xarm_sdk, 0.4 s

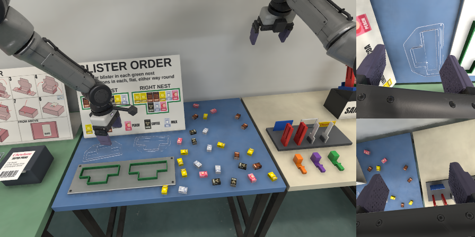R 269 -135 323, 37 0 -93, 0 -100 0, 94. L 106 451 80, 0 -1 -100, -97 23 0, 85. Base. Camera -456 207 576, 78 0 -63, -6 -100 -6
right.set_servo_cartesian([268.9, -135.0, 323.5, 179.9, -21.9, 0.1])
right.set_gripper_position(850)
left.set_servo_cartesian([106.2, 451.1, 80.3, -180.0, -0.3, -103.0])
left.set_gripper_position(769)
base.move(0.0, 0.0, 0.0)

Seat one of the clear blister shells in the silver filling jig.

right.set_servo_cartesian([269.0, -135.0, 323.5, 179.9, -22.0, 0.1])
left.set_servo_cartesian([94.6, 463.8, 43.2, -179.8, -0.1, -85.9])
base.move(0.0, -0.1, 0.0)
